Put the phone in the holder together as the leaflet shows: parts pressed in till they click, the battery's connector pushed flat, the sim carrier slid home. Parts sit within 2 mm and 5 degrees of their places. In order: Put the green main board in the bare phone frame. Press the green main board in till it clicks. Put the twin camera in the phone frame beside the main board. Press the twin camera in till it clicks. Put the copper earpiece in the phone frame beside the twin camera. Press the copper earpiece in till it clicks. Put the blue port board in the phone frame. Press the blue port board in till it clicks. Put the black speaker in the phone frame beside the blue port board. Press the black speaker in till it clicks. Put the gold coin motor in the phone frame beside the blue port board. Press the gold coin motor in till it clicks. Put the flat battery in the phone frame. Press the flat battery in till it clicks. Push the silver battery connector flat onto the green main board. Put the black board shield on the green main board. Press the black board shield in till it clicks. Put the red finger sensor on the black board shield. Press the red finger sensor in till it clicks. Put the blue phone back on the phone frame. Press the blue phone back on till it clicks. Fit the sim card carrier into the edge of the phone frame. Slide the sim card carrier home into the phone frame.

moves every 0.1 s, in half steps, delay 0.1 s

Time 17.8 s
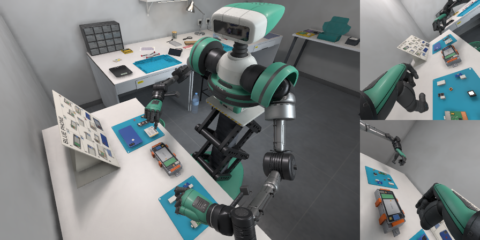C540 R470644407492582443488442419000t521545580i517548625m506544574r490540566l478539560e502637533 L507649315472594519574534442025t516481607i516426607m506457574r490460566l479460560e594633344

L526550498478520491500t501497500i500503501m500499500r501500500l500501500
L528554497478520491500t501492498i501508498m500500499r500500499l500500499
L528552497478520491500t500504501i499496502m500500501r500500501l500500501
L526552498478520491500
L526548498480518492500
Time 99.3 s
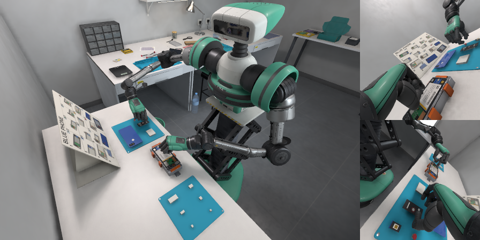C540 R444668448502600496558495419021t517522606i517572608m506544574r490540566l479539560e478609532 L482662386442581503581558495000t521456580i518454624m506456574r490460566l477461560e612655378

L502536499
L502530499
L502526499
L502532499i499498501
L499542498
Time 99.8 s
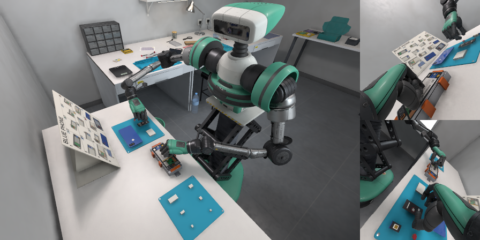C540 R445668448502600495558495419021t517522606i517572608m506544574r490540566l479539560e478609532 L482668386440580503580560495000t521456580i517452624m506456574r490460566l477461560e614654378

L496548497
L496548497i500502499
L494544496i500502499
L492520497499498489500i500503499
L491496496i501505499
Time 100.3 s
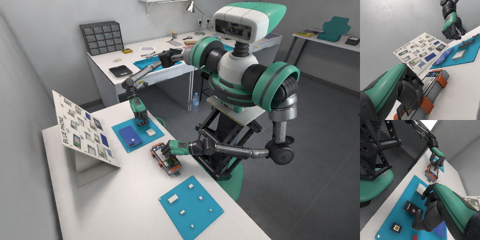C540 R445667448501600495558495419021t517522606i517572608m506544574r490540566l479539560e478609532 L483669386438579503578562495000t521456580i516447626m506456574r490460566l477461560e615654378

L494474492i501506498
L504460482i501504499
L520470468
L527490455
L522510460i499500500
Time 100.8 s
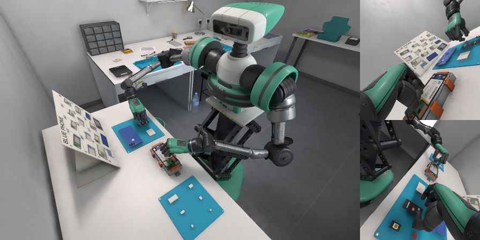C540 R444668448502600495558495419021t517522606i517572608m506544574r490540566l479539560e478609532 L484664382442582502581558495000t521456580i518452625m506456574r490460566l477461560e615653375

L515524472i500499500
L507530487
L503528496i500499500
L500528500
R500504500 L502530499
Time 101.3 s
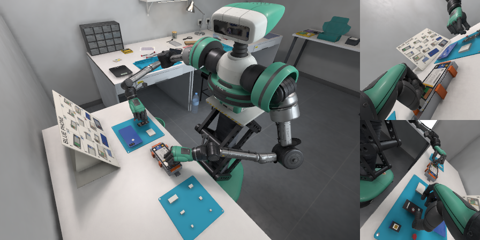C540 R444668448502600495558495419021t517522606i517572608m506544574r490540566l479539560e478609532 L488669376441581502581559495000t521456580i518454624m506456574r490460566l477461560e619649369

R498526496502502499500 L502530499
R495546494 L500526500
R495544494e497512490 L497508499
R496530496 L497486499e496506504
R497516499 L497466499e493504504
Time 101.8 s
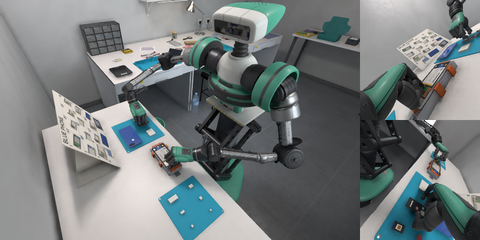C540 R444675448502600496558496418021t517522606i517572608m506544574r490540566l479539560e478612530 L488669376441581502581559495000t521456580i517452625m506456574r490460566l477461560e620649369

R500508500 L498454501
L501466502i500499500
hold
L500498500i500499500
Rt500502500i500497500 Li500499500
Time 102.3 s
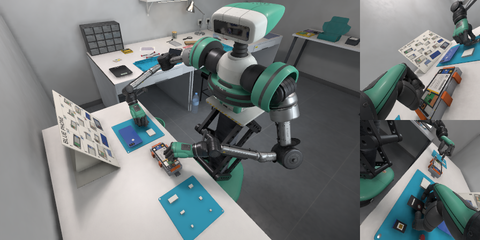C540 R444677447502600496558496418021t517522606i517572608m506544574r490540566l479539560e478613529 L488662376442582502581558495000t521456580i518455624m506456574r490460566l477461560e619650370

Rt501505500i501495500
Ri501495500 Li500499500
Ri500495500
Rt500498500i500499500
Rt499500499i500497498m500500499r500500499l500500499 Li500499500
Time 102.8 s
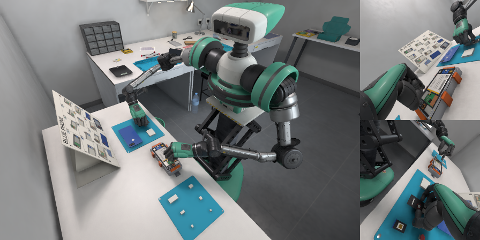C540 R444677447502600496558496418015t517526606i517567608m506544574r490540566l479539560e478613529 L488662376442581502581558495000t521456580i518455623m506456574r490460566l477461560e619650370

Rt500502499m500500497r500500497l500500497
Rt500503499i501496499m500500497l501500497
Rm500500497r500500497
Rm500500497r500500497l501501498
Rm500500497l500500498
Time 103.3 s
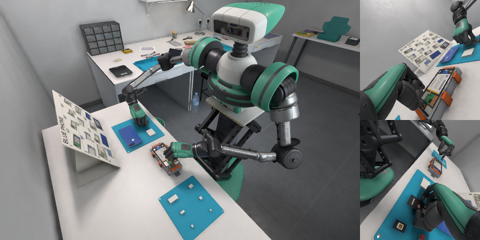C540 R444677447502600496558496418014t517526606i518567608m506544571r490540563l479539557e478613529 L488662376442581502581558495000t521456580i518455623m506456574r490460566l477461560e619650370

Rm500500497r500500497l500500498
Rm500500497l500500498
R502500499 L504498496
R502494499m500501498r500501498l500501499 L526496471
R502482499 L551494445
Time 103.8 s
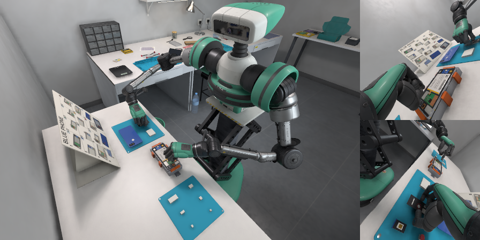C540 R444677447502600496558496418014t517526606i518567608m506544566r490540559l479540553e478612529 L489661375442581503581558495000t521456580i518455623m506456574r490460566l477461560e621648367

R503458496 L562492433
R507442487m500500499r500502499l500501499 L564492432
R523454461 L564492432
R542474432 L560492436500502500500
R551490416 L535494458
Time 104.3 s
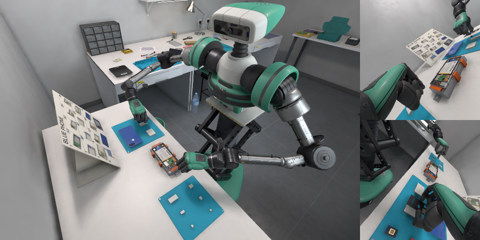C540 R448667442502600496558496418015t517526606i518567608m506544564r490542557l478541552e476612528 L505660357442581502581558495000t521456580i518455623m506456574r490460566l477461560e638623350

R553496410
R554498412
R554498412e485524445
R554500412
R554498412
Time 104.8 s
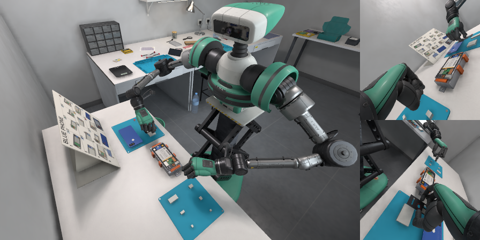C540 R461666420503600497558496419015t517526606i518567608m506544564r490542557l478541552e473618517 L508659354442581503581558494000t521456580i518455623m506456574r490460566l477461560e638619348

R554498412499498503500
R554498412
R554498412
R555498414
R555498414
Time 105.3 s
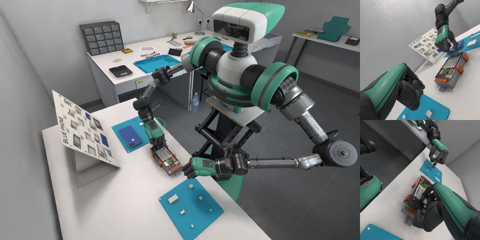C540 R475666396502600497559497419015t517526606i518567608m506544564r490542557l478541552e472625497 L508659354442581503581558494000t521456580i518455623m506456574r490460566l477461560e638619348

R551500416
R545510426e510506432
R536520443e511504447
R519516470
hold
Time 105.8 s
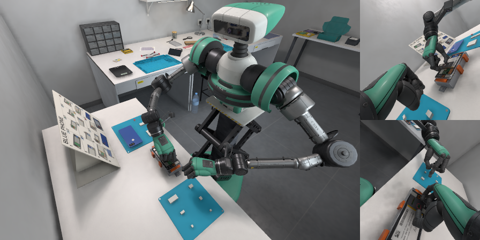C540 R488668376502600497559497419015t517526606i518567608m506544564r490542557l478541552e474627478 L508659354442581503581558494000t521456580i518455623m506456574r490460566l477461560e638619348

hold
hold
R500500500
L502500499
hold
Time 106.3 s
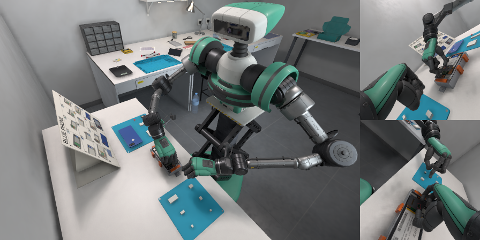C540 R489669374502600497559496419015t517526606i518567608m506544564r490542557l478541552e475627477 L508659354442581503581558494000t521456580i518455623m506456574r490460566l477461560e638619348

hold
hold
R499506498499500498500
R498514496496500497500
R499514498496500497500
R498508501t500501500i500496499
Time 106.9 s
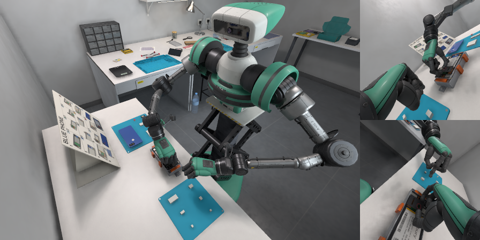C540 R489671374503600495559494419015t517526606i518567608m506544564r490542557l478541552e475629477 L508659354442581503581558494000t521456580i518455623m506456574r490460566l477461560e638619348

R498504501i500499500
R500502500t500499500i500501500
Rt500498500i500502500
Rt500497500i500503500
Rt500497500i500503500
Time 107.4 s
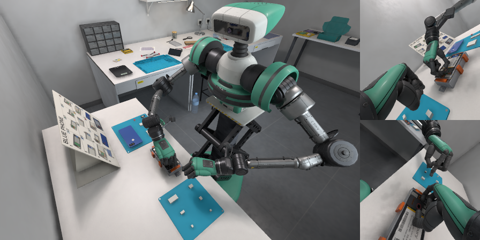C540 R488672374503600495559494419016t517526606i517568608m506544564r490542557l478541552e476629477 L508659354442581503581558494000t521456580i518455623m506456574r490460566l477461560e638619348

Rt500497500
hold
Rt499498501
Rt499498501
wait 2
R495478507t500504500i500494499m500499510r500498509l501498508
R487458518 L496500504
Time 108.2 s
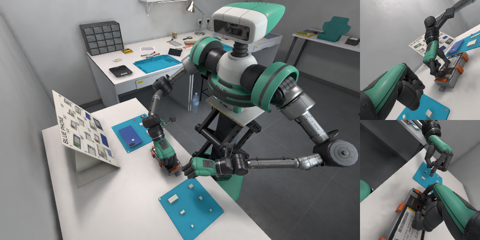C540 R489672374503600495559494419021t517522606i517570608m506544564r490542557l478541552e476629477 L508659354442581503581558494000t521456580i518455623m506456574r490460566l477461560e638619348

R468462543t501504500i500495500 L475500531
R448482571t501503500i501497500l500500501 L452500556
R438492585i500498500 L440502568
R437496588t500503500 L440504568
R437496588t500504500i500499500 L449510559
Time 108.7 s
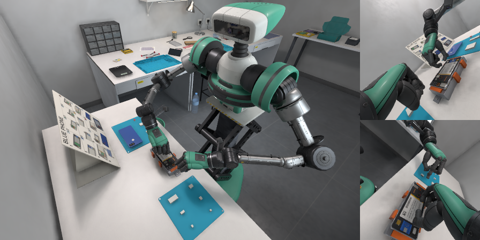C540 R479665388503600494559494419011t518527606i518564608m506543574r490540566l479539560e472626490 L500660363442581503581558494000t521456580i518455623m506456574r490460566l477461560e631636357

R438496585t500503498i501495498m500500499r500500499 L461516547
R438496585t500501500i500499500m500500501r499500500e499474568 L480512526
R439496587502500499500t500502499i500497499m500501500
R437494588t500500501i500502501m500500501
R436496586
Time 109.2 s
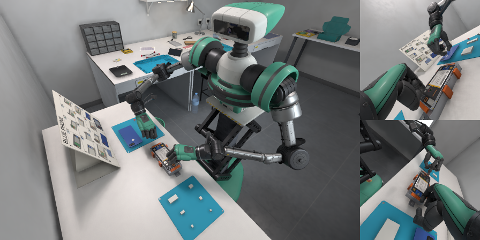C540 R461664411503600494558494419006t517531606i518561607m506543574r490540566l479539559e472620510 L491662373442581503581558495000t521456580i518455623m506456574r490460566l477461560e622647366

R436496586 L500500500
R438498585r501500500
R440502582
R443508578502502499500
R446510575
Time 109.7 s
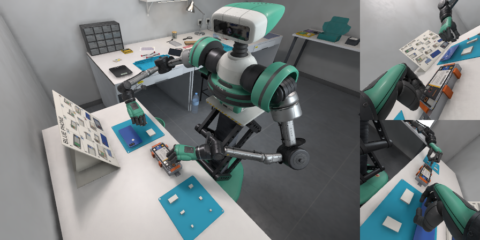C540 R445663434503600494558494419007t517531606i518563608m506543575r490540566l479539559e474614522 L491662373442581503581558494000t521456580i518455623m506456574r490460566l477461560e622647366

R449514573e502484517
R448514571e499486512
R452514565e501494506
R471510540e500498500
R491504513
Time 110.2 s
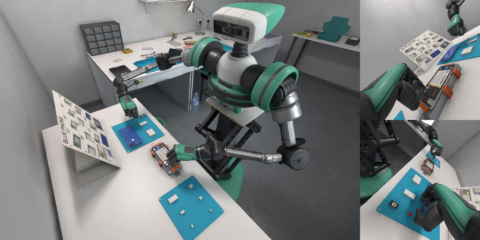C540 R430667454503600494557494418007t517531606i518563608m506543575r491540566l479539559e475611527 L491662373442581503581558495000t521456580i518455623m506456574r490460566l477461560e622647366

hold
hold
hold
hold
R500498500
hold
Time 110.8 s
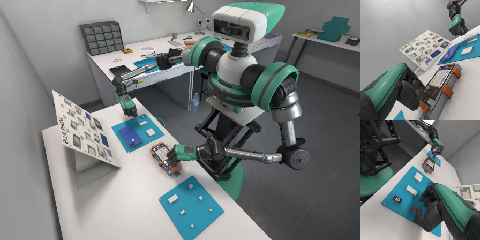C540 R429667455503600495558494418007t517531606i518563608m506543575r491540566l479539559e475611527 L491662373442581503581558495000t521456580i518455623m506456574r490460566l477461560e622647366

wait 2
L500518500
L497534499501498502500
L497540499
L500536500
L500534500
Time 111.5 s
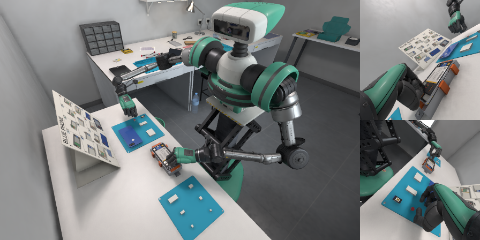C540 R429667455503600495558494418007t517531606i518563608m506543575r491540566l479539559e475611527 L491668373441581503581559496000t521456580i518455623m506456574r490460566l477461560e623647368

R499504498 L502544499i499499500
R496528497 L500544500i499499500
R494548496 L499540498i499499500
R494546496 L497518499i499499500
R496532496 L497494499
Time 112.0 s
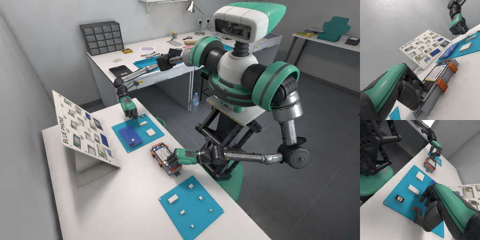C540 R430672456503600495558494418007t517531606i518563608m506543575r491540566l479539559e475613525 L491669373439579503579561495000t521456580i517452624m506456574r490460566l477461560e623647367

R498518496 L496472500
R500508500 L497454499e494504501
L501462502i500499500
hold
Li500499500
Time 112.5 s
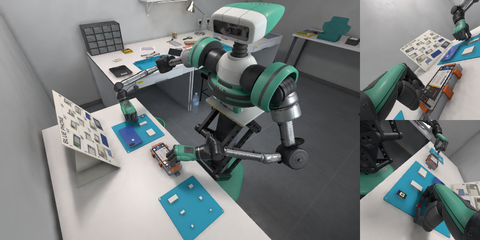C540 R429677455503600495558494418007t517531606i518563608m506543575r491540566l479539559e475615524 L491662373441581503581559495000t521456580i518454624m506456574r490460566l477461560e622648368

Li500499500
Rt500505500i500495500
Li500499500
Ri500495500
Ri501495500
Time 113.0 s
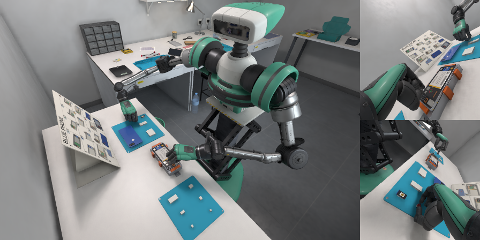C540 R429677455503600495557494418002t517535606i518559608m506543575r491540566l479539559e475615524 L491662373441581503581559495000t521456580i518455623m506456574r490460566l477461560e622648368

Rt500499500i500499500 Li500499500
Rt500499498i500498498m500500499
Rt500502498i500497498m500500497r500500497l500500497
Rt501502498i501497498
Rt501503499i501496499m500500497r500500497
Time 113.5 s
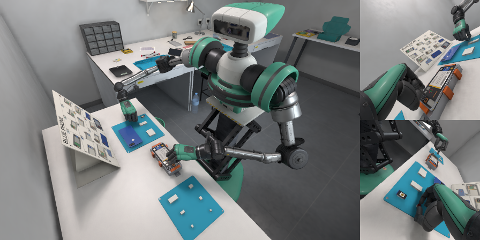C540 R429677455503600495557494418001t517534606i519556608m506543572r491540564l479539558e475615524 L491662373441581503581559495000t521456580i518455623m506456574r490460566l477461560e622648368

Rm500500497r499500497l501501498
Rt500504499m500500497l501501498
Rm500500497r500500497l500501498
Ri500496498m500500497l500500498
hold
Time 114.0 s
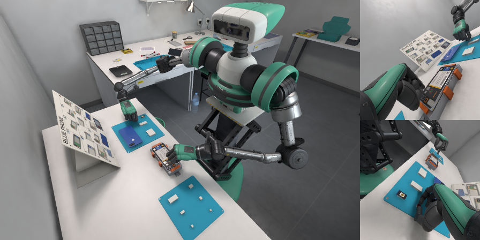C540 R429677455503600495557494418000t518534606i519556608m506543568r490540560l479540555e475615524 L491662373441581503581559495000t521456580i518455623m506456574r490460566l477461560e622648368

Rm500501498r500501498l500501498
R500496500 L512498487
R500490500 L533494463
R501470497m500500499r499501499 L549492446
R504446494 L555490441
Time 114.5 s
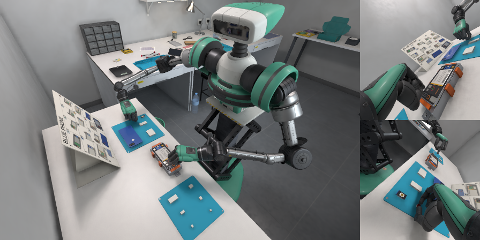C540 R429676455503600495557494418001t518534606i519556608m506544565r490541558l478541552e475614524 L494661370441581503581559495000t521456580i518455623m506456574r490460566l477461560e626644365

R519442475 L553490442
R540462446 L552488442
R556484425e495502491 L540492455
R563494417 L518496478
R562498415 L504500494499500498500
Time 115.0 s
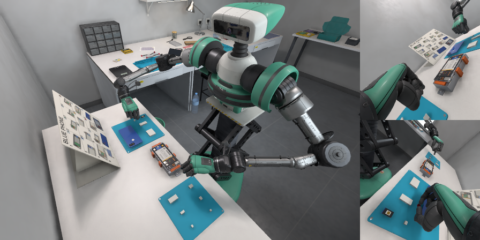C540 R437665445503600495558494418001t518534606i519556608m506544565r490542557l478541552e475612525 L508659355441581503581559495000t521456580i518455623m506456574r490460566l477461560e639622351

R564498414
R564498414
R564498414
R562498415
R562498415e492518448
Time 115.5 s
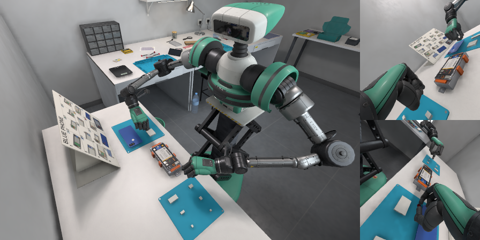C540 R454665422503600495558494418001t518534606i519556608m506544565r490542557l478541552e473618516 L508659354442581502581558495000t521456580i518455623m506456574r490460566l477461560e639621350

R562498415e492516444
R564498414
R564500414
R562498415498500501500
R563498417
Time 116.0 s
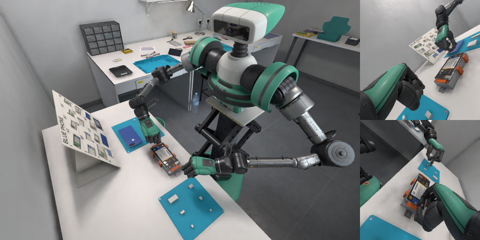C540 R471665398504600496558494419001t518534606i519556608m506544565r490542557l478541552e471624499 L508659354442581502581558495000t521456580i518455623m506456574r490460566l477461560e639621350

R562498415
R557506422
R550516434
R535518458
R513510482
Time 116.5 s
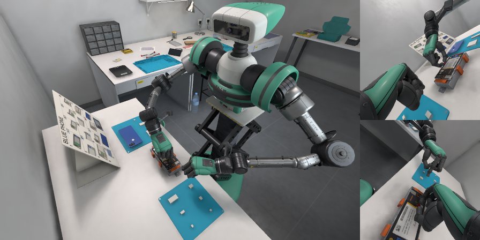C540 R487667377504600496558494419001t518534606i519556608m506544565r490542557l478541552e474628480 L508659354442581502581558495000t521456580i518455623m506456574r490460566l477461560e639621350

hold
R499500503
hold
hold
hold
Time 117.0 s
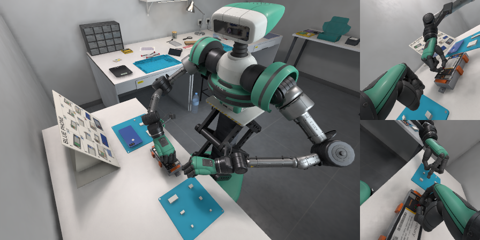C540 R488668375503600495558494419001t518534606i519556608m506544565r490542557l478541552e475628478 L508659354442581502581558495000t521456580i518455623m506456574r490460566l477461560e639621350

hold
R500510500500500496500
R500518500503500492500
R500516500
R500510500t500503498i501497498
Rt500501499i500499499
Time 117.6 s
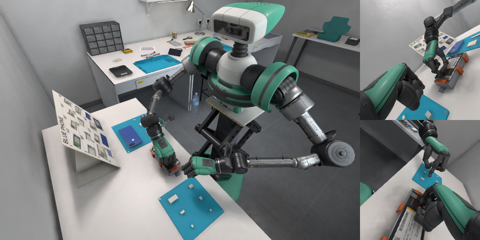C540 R488671375507600496558493419001t518534606i519556608m506544565r490542557l478541552e476630477 L508659354442581502581558495000t521456580i518455623m506456574r490460566l477461560e639621350

Rt500499500i500501500
Rt500498500i500502500
Rt500497500i500502500
Ri499505500m500499504r500500502l500498502
Rt500500501i499504500m500500506r501497504l500499504
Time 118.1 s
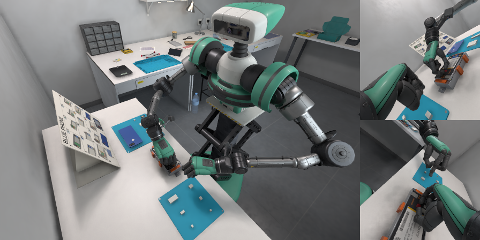C540 R489671375507600496558493419005t518532606i519558608m506544565r490542557l478541552e476630477 L508659354442581502581558495000t521456580i518455623m506456574r490460566l477461560e639621350

Rt500501500m500500506r500499506
Rm500500505r500500504l501500502
Rr500501503l500500502
Rm500500502r500500502l500500502
Rr500500502
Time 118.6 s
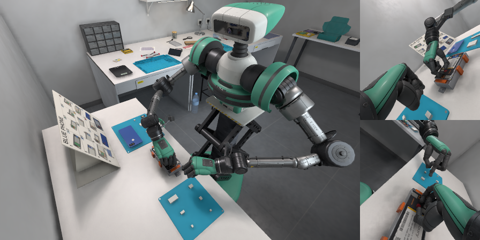C540 R488671375507600496558493419006t518532606i518562608m506543573r490541564l478540557e476630478 L508659354442581502581558495000t521456580i518455623m506456574r490460566l477461560e639621350

Rm500500501r500500502l501500501
R500500500
hold
R500494500l500499501e494492501
R500462500
R498436501
R500450500
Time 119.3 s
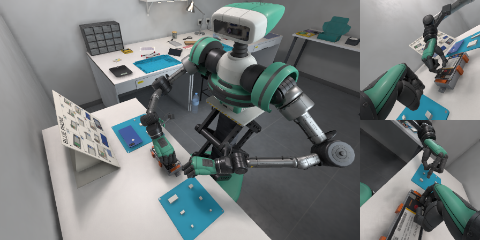C540 R488664375507600496558493419005t518532606i518562608m507543574r490540566l478539559e474627477 L508659354442581502581558495000t521456580i518455623m506456574r490460566l477461560e639621350

hold
R500496500
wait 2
R500500500
Rt500499502i500501502m500500501
Rt500493508i499509511m499501512
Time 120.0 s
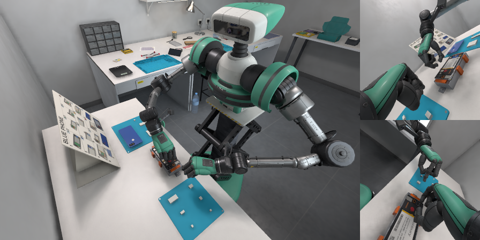C540 R488662375507600496558493419006t518532606i518562608m507543574r490540566l478539559e473626477 L508659354442581502581558495000t521456580i518455623m506456574r490460566l477461560e639621350

Rt500477517i501525517m498511532
Rt500464515i504536512m498539546
Rt500465506i506530503m501561535
Rt498479500i505516499
Ri503506499m502526502
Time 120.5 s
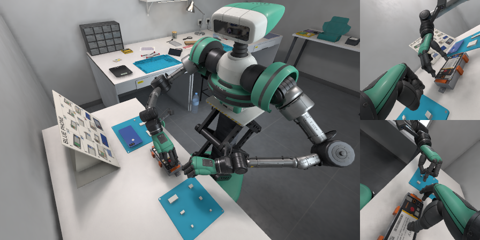C540 R488662375507600496558493419090t518493624i522602625m505592626r490540566l478539559e473626477 L508659354442581502581558495000t521456580i518455623m506456574r490460566l477461560e639621350

hold
Rt499499500m500502500
R489500510500508500500t499505501i500495501m500495499
R469500527500524500500t499504501
R453500540502534499500t500505501m500496500 L487500518
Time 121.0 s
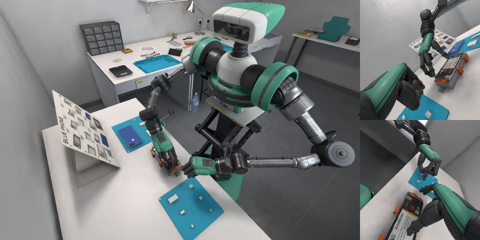C540 R487662376507600496554493416096t515490624i524602625m506603625r490540566l478539559e473626478 L508659354442581503581558495000t521456580i518455623m506456574r490460566l477461560e639621350

R450500543503538501500t500508502i500497501m500498501r500500499 L461500547
R449500541503538501500t500501500i500499500m500499500r500499500 L440500568
R449500541503538501500t500504501i500497500m500497500r500500499 L434500574
R449500541503538501500t500509502i500495501m500493500r500500497l501500498 L440506568
R449500541503538501500t500498500i500502500m500501500r500500501l501500500 L448514558
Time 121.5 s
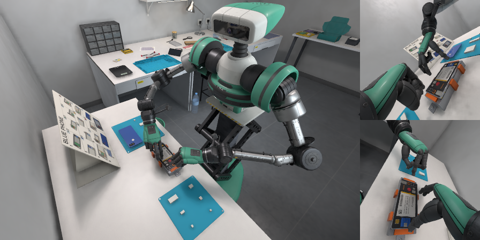C540 R471662388505600496518495402083t515499626i524597626m506597625r490540565l479539559e472625496 L494660370442581502581558495000t521456580i518455623m506456574r490460566l477461560e625644364

R449500541501538502500m500503500 L464514540
R449500541501538502500r500500502 L485506519
R449500541503538501500t500497499e499484543
R451500540503538501500
R451500540503538501500
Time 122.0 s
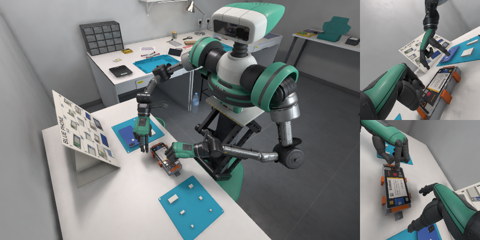C540 R459662398503600496486496401092t515494625i524600626m506600625r490540566l479539559e472622507 L489662375442581502581558495000t521456580i518455623m506456574r490460566l477461560e620649369

R449500541503538501500
R449500541503538501500
R449500541503538501500
R448500540503538501500
R448502540503538501500
